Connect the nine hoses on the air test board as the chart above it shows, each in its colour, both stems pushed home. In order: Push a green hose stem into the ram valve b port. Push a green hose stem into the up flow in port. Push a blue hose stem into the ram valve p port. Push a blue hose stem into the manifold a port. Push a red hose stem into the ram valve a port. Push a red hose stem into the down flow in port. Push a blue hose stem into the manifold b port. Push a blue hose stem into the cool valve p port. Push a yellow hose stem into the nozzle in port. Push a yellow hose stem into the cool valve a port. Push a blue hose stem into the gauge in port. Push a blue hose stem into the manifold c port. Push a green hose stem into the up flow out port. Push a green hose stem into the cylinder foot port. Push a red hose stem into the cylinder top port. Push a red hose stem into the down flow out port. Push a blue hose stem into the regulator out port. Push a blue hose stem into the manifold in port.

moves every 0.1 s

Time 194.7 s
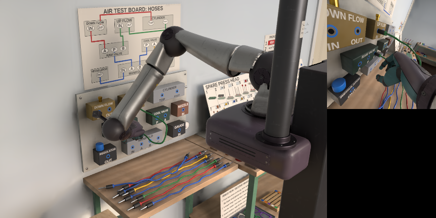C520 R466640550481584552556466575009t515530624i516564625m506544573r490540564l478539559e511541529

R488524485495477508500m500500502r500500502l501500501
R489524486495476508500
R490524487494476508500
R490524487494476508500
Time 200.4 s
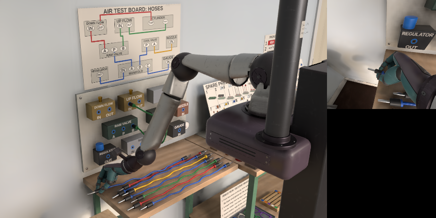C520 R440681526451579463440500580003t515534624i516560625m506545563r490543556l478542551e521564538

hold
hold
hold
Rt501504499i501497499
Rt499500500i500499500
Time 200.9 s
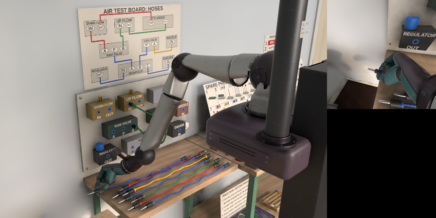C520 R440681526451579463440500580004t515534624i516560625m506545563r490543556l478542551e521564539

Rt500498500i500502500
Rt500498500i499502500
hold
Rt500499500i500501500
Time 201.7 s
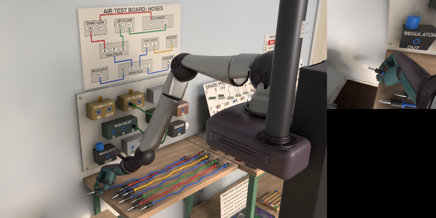C520 R440682526451579463440500580008t515531624i515563625m506544568r490540561l478540556e521564538

Rl500500503
R500501499m500500502r500500502l500500502
Rm500500502r500500502
Rm500500502r500500502
R501499500m500500502r500500502l501500501
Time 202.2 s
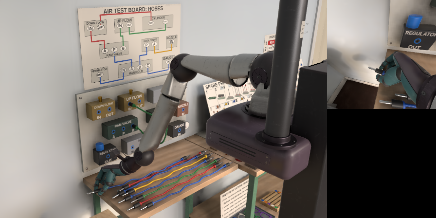C520 R439683525452580463440500580008t515531624i515563625m507543572r490540565l478540558e520565537

Rm500500502r500500502
Rm500500502
Rl500499501
Rt500504500i500495500
hold
Rt500504500i500495500
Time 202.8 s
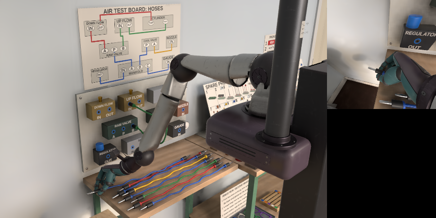C520 R439682526452579463440500580004t515533624i515560626m507543574r490540566l479539560e520565537

Rt500501500i500498500
Rt501507498i502492497m500500499r500500499l500500499
Rt502514495i503486494m500500497r500500497l501500497
Rt502518494i503482493
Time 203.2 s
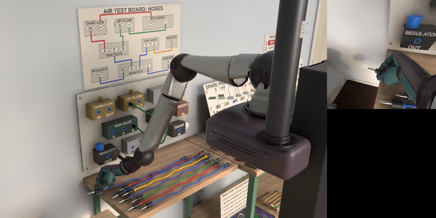C520 R439682526452579463440500580002t515534624i517558625m507544572r490540564l479539558e520565537

Rt502518494i502484494m500500497r500500497l501501497
Ri502484494m500500497r500500497l501501497
Rm500500497
Rm500500497r500500497l500500498
Rm500500497r500500497l500500498
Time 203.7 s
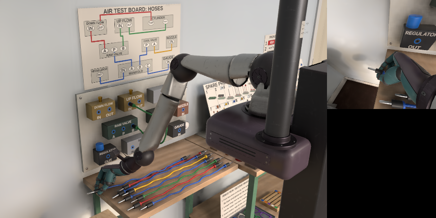C520 R439682526452579463440500580001t515535624i516558625m507544568r490540560l479540554e520565537

hold
Rm500500497r500501497l500501498
R502496499
R502493499
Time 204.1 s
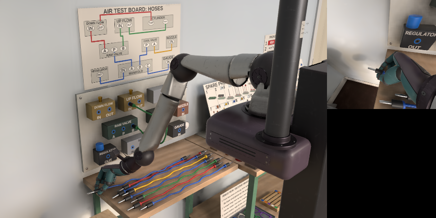C520 R439682525452579463440500580001t515535624i516558625m507544565r490541557l479541552e520565537

R502487499m500501498r499501499l500501499
R502483499
R502483499
R502486499r500502499
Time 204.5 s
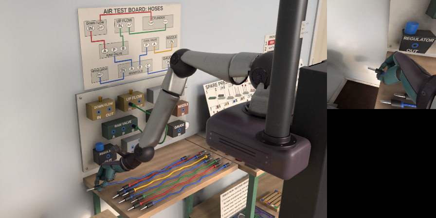C520 R440678525452580463440500580002t515535624i516558625m507545563r490542556l478542551e520561538

R502491499
hold
R502497499
hold
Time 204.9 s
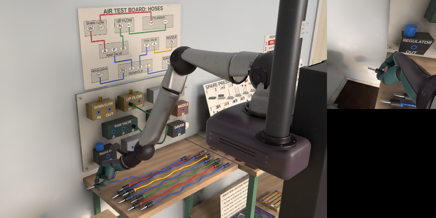C520 R440676525452580463440500580002t515535624i516558625m507545563r490543556l478542551e520559538

hold
hold
R503497500501502500500
R505495501502504500500t503518493i503483493
R510490503503510500500
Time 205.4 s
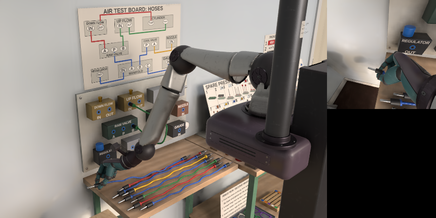C520 R441676525451580465442499581002t515535624i516558625m507545563r490543556l478542551e519558538

R514486505505515500500
R518481507506520500500
R520479510507523500500
R521478511508525499500
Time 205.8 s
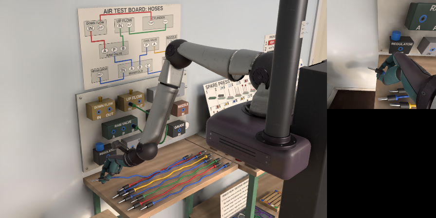C520 R445670528445581481459494591002t516535624i516558625m507545563r490543556l478542551e516552535

R522477512508526499500
R522477512508526498500
R522476512508526498500
R522477511508526497500
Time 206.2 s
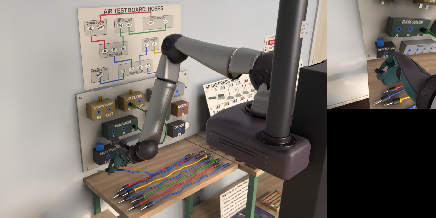C520 R451663533444583503485487598001t516535624i516558625m507545563r490543556l478542551e512547531

R521476511508526497500
R520476512507526496500
R520477512507526496500
R519476512506526495500
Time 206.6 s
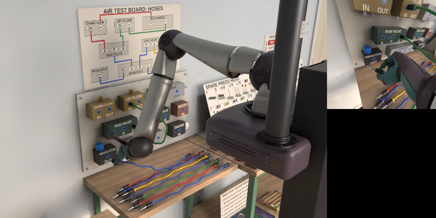C520 R457656538451584523511479597001t516535624i516558625m507545563r490543556l478542551e510543529

R519477512506526495500
R518477512506526494500e497496496
R518477513506527494500e498497497
R517477514505527494500e499500499
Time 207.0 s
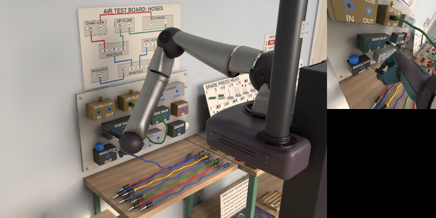C520 R463650542464584541535472589001t516535624i516558625m507545563r490543556l478542551e509542527

R517476514505526494500
R517476514504526494500
R517476514504526493500
R516475516504525493500
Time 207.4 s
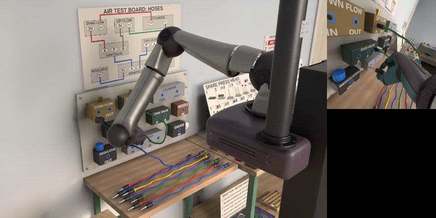C520 R468642547483584552556465575001t516535624i516558625m507545563r490543556l478542551e509541527

R514475517503523493500
R509478519502518495500
R504483519501513496500
R499490517
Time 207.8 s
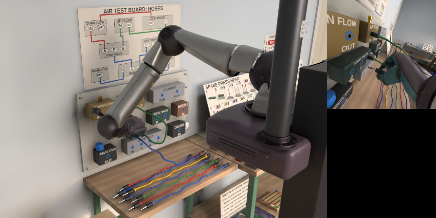C520 R471636553498583556567460562001t516535624i516558625m507545563r490543556l478542551e510540527

R496494513
hold
hold
hold
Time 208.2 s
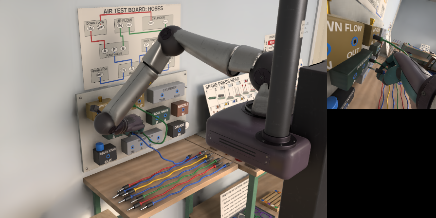C520 R470635555500583556568459561001t516535624i516558625m507545563r490543556l478542551e510540527

hold
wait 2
R500501502502499502500
R499503504504497504500
R496503507505496504500
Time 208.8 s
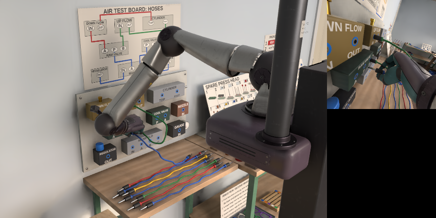C520 R469636556497582558568459561001t516535624i516558625m507545563r490543556l478542551e509540527

R495502509504496503500
R494500510
R495500509501499501500
hold
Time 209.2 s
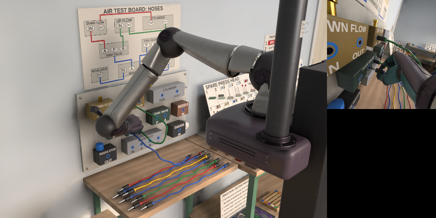C520 R467636559494580560567459562001t516535624i516558625m507545563r490543556l478542551e509541527

hold
hold
R501499500
hold
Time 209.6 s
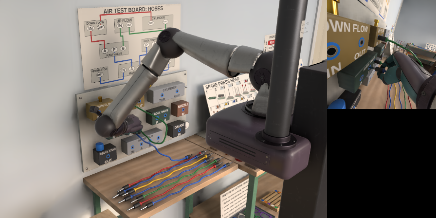C520 R467637560494580560567459562000t516541622i517553623m507545563r490543556l478542551e509542527

Rt501512496i503487495
Ri502487495
hold
Rt501512495i501486494
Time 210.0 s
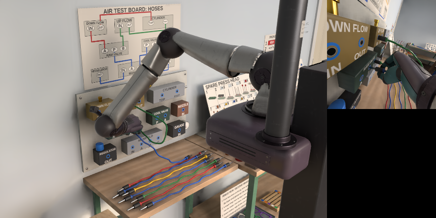C520 R467636560494580560567459562000t516541622i517552623m507545563r490543556l478542551e509542527

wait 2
Rt501511496i502488495r500499501
Rt500502500i500498499m500499504r500498503l501498502
Rt500492502i499508501m499499509r500497508l501498505
Rt500489502i499511502m499499507r500498506l501498508
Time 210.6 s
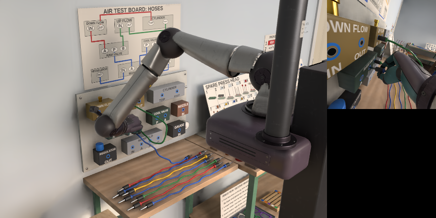C520 R467636560494580560567459562000t515538623i516557624m506543569r490540561l479540554e509542527

Rt500488502i499511502r500499505l500499506
Rt500491501i499508501m500500502r500500503
Rt500496500i499503500m500500502l500500502
Rt500500499i499500500m500500502r500500502l500500501
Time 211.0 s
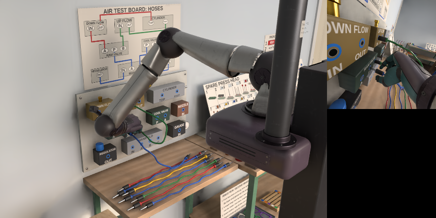C520 R467636560494580560567459562012t515527624i515566626m506544572r490540565l479539559e509542527

Rt500502500m500500502
Rr500500501
R502500499501500502500
R503500498504499504500i500499500
R504501496506498506500
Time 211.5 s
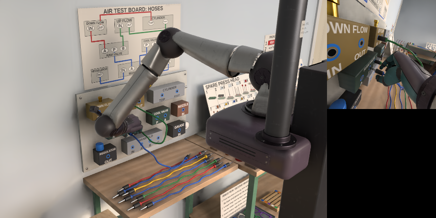C520 R467636560492579560567459562010t515529625i515565626m506543574r490540566l478539560e509542527

R504502495507497507500
R504502496506497506500
hold
hold
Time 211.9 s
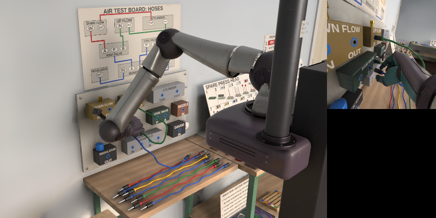C520 R467637559486575565568460561010t515529625i515565626m506543574r490540566l478539560e508542526

R501500499501500501500
hold
hold
R502499500
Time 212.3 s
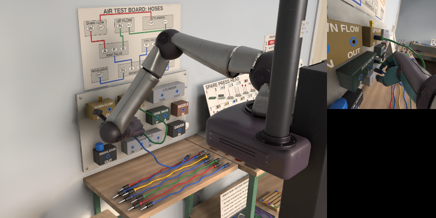C520 R467637558485574566568460561010t515529625i515565626m506543574r490540566l478539560e508543526

Rt500506500i501493500
hold
Ri501493500
Rt500505500i500499499
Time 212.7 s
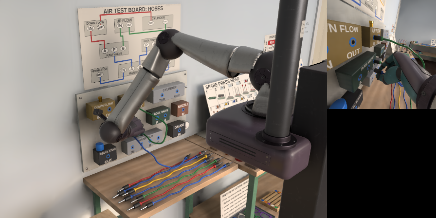C520 R467637559485574566569460561004t515533625i516561627m506544574r490540566l478539560e508542526

Rt501514495i503483494m500500499r500500499l500500499
Rt503528488i506470486m500500497r500500497l501500497
Rt505537480i508460477
Rm500500497r500500497l501501497
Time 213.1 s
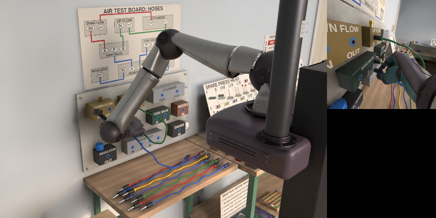C520 R467637559485574566569460561000t516536624i516559626m506544571r490540563l479539557e508542526

Rm500500497r500500497l501501497
Rm500500497
Rm500500497r500500497l500500498
Ri508461478m500500497r500501497l500500498
R501498500
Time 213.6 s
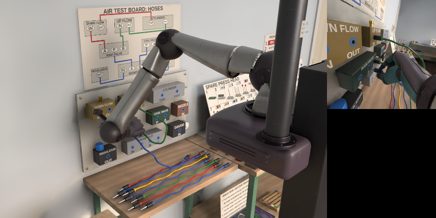C520 R467637558485574566569460561000t516537624i516559626m506544567r490540559l479540554e508543526

R501497500m500500497r500501498l500501498
R500495501
R498494502
R496495503i508460477m500501498r499501499l500501499
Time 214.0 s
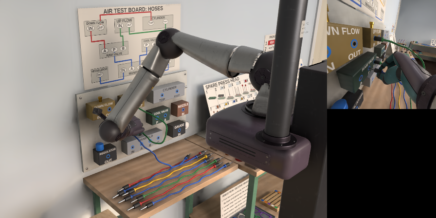C520 R467636559486574566568460561000t515537624i516560626m506544565r490541557l479541552e508542526

R494496504
R492497507
R490498509m500500499r500501499
R490498511
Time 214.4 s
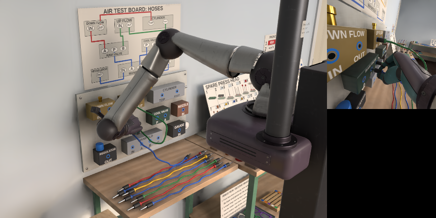C520 R465636560486574565569460560000t514537624i515560626m507545563r490542556l478542551e508542526

R490498511
R489498512
R489499513
R491500512t510533483r500501500
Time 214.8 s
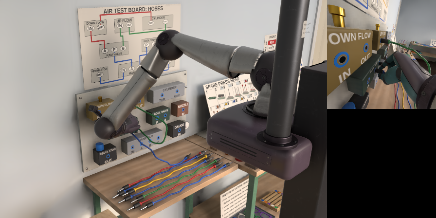C520 R463635563486574566569459560000t511538623i515561626m507545563r490542556l478542551e507543525

R494500508
hold
hold
hold
R497499504t509529486i507464482
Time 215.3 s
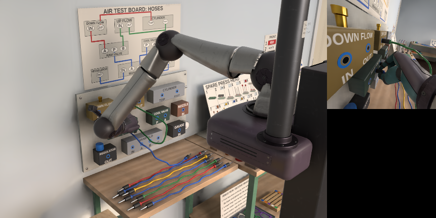C520 R462635563486574566569459560000t511538623i515561626m507545563r490543556l478542551e507544525

R498499503t504513496i502484495
R499499501t500499500i500501500
R501497499t500497500i500503500
R503492493t501495500i500504500
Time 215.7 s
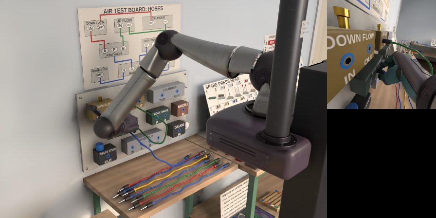C520 R461635563486574566569460561004t510536623i515564627m507545563r490543556l478542551e507543525

R507485484t503492500i500504499m500499504r500498503l500499501
R512481472499498499500t503494501i500502499r500499503l500498505
R517482462497496498500t503496501i500499499m500499508r500498506l500499504
R524492452493491495500m500500505r500500504l500499503
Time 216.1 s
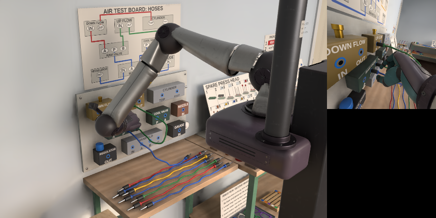C520 R465630555485575564566460563011t514529624i515566626m507543569r490541561l478540555e508538525

R529501444490486493500m500500504r500499502l500500502e507481502
R534509441487482491500t501500500m500500502r500500502
R538514442486481489500m500500502l501500502
R541517447486480488500m500500502r500500502
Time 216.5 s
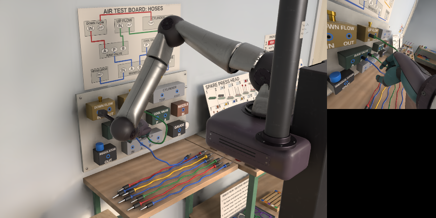C520 R473632539482583553553463576011t515529624i515565626m507543572r490541563l478540557e510532525

R544519454487480487500m500500502r500500502l501500502
R546520462488480486500m499500502
R548520470489480486500r500500502
R550519479490480485500r500499501l500499501
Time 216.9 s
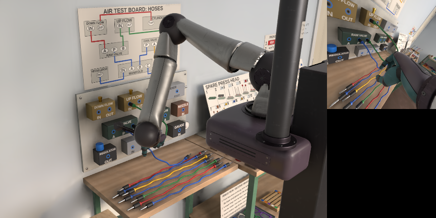C520 R488640525485592536526468591010t515529624i515565626m506543574r490541565l479540559e511530526

R551519487490480484500e511500512
R550518496491480483500
R549518504492480483500
R546518512494480483500
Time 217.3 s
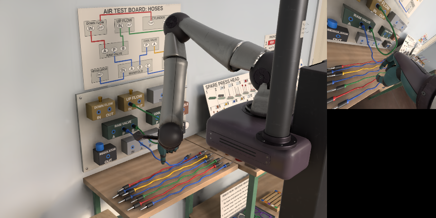C520 R503646523495596526501474597010t515529624i515565626m506543574r490540566l479539560e514530529

R543517519495480483500
R538516526496480482500
R534515532497480482500
R528515538499480482500
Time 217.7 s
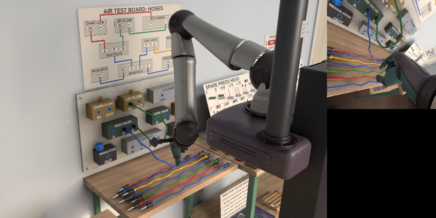C520 R515651531508597522476480595010t515529624i515565626m506543574r490540566l479539560e518528533

R524515541500480482500
R520516545501479482500e510498507
R517516547502479482500
R514516548503480482500
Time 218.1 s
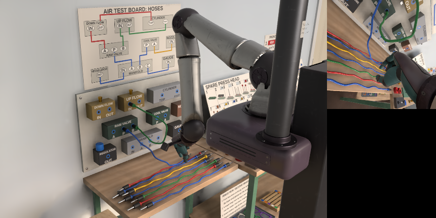C520 R521656545522594527453486587010t515529624i515565626m506543574r490540566l479539560e521527535

R512516549504480482500
R511516550506480483500
R510517551507479483500
R509517551508479484500
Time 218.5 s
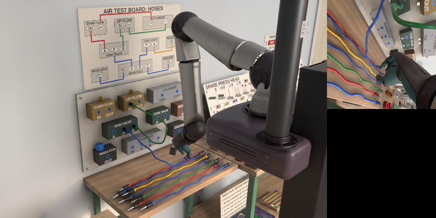C520 R525661561532587538433492574010t515529624i515565626m506543574r490540566l479539560e521530535

R509518552509480484500
R508518553510480485500
R509519555510481486500
R509521560510482488500
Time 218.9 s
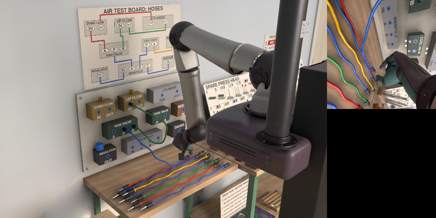C520 R527667578535577553418498558010t515529624i515565626m506543574r490540566l479539560e519538536

R510521564509485491500e511534514
R510520559506490494500e516529516
R508515548
R506509531
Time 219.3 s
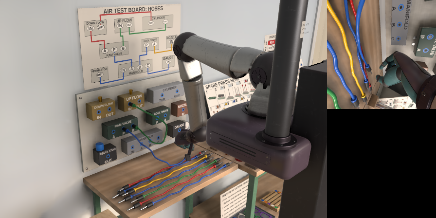C520 R529673596534571562412500548010t515529624i515565626m506543574r490540566l479539560e523547540

hold
R502501506
hold
hold
hold
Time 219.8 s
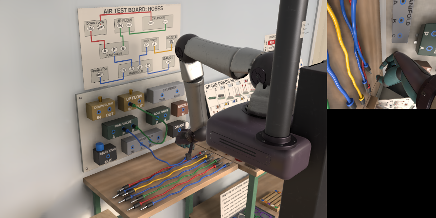C520 R529673599534571562412500548010t515529624i515565626m506543574r490540566l479539560e524549542

R501505499
R501511499
R501517499
R500519499500501500500
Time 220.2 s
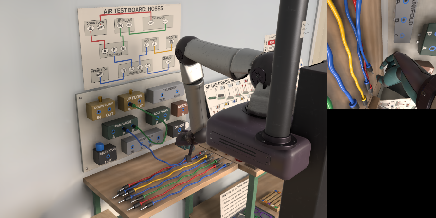C520 R530676599534571562412500548010t515529624i515565626m506543574r490540566l479539560e524551542

R499518500
R497514501
R493509504
R489504506
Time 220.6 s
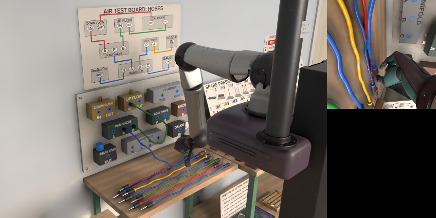C520 R529681599535571561413500549010t515529624i515565626m506543574r490540566l479539560e524556542

R485501508
R485499508
R487495506
R491490502
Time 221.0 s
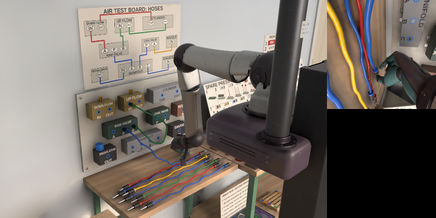C520 R524681602535571561413500549011t515529624i515565626m506543574r490540566l479539560e523557541

R493485494
R493482485
R493482479
R493485477
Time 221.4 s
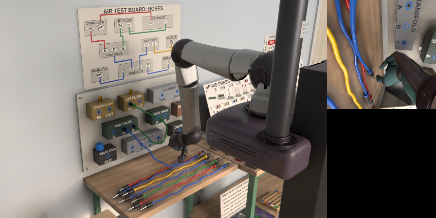C520 R522677599534571561413500549011t515529624i515565626m506543574r490540566l479539560e521552539

R495489483
hold
hold
hold
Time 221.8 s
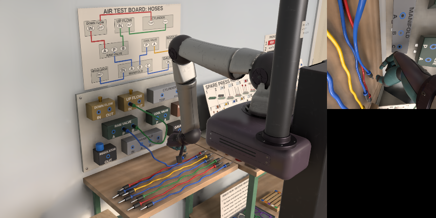C520 R520674595534571562413500549011t515529624i515565626m506543574r490540566l479539560e518549537

hold
R503502498t500503499i500496499
R505506497500499500500t501512497i501488497m500500498r500500498l500501498
R507510495500498500500t501505499i501494499m501500500r499500500l500501500
R508513494t501513496i502488496m500500498r500501498l500501498
